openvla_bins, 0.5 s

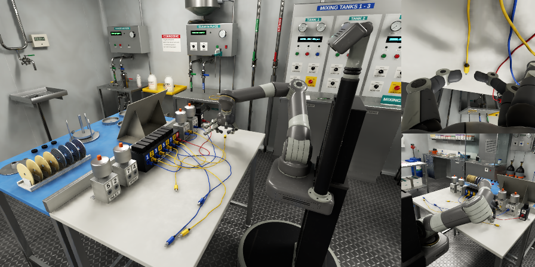R 158 -5 1458, 3 70 71, -99 -7 10, 24, tips 0 -25 158, 30 124 157, 0 23 160, -30 125 157. Base. Camera 668, -2 -91 -42

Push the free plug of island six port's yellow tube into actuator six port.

129 136 135 128 128 128 29 128 131 128 128 128 128 128 125 128 128 127 129 128 128 128
